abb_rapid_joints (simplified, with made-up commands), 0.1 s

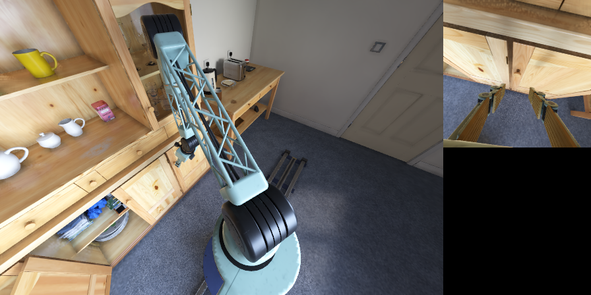R joints 23 61 131 -19 -39 -11, 674 -193 688, 45 3 -89, 10 -100 1, 70. Torso joints 157. Camera 28 148 1584, 41 -53 -74, -79 -61 0
MoveAbsJ [22.5,61.2,131.4,-18.8,-38.6,-10.8], v10, fine, tool0;
g_MoveTo 69.8;
Set_torso [156.8];

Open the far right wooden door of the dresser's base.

MoveAbsJ [20.4,62.8,132.4,-14.7,-44.0,-8.2], v200, fine, tool0;
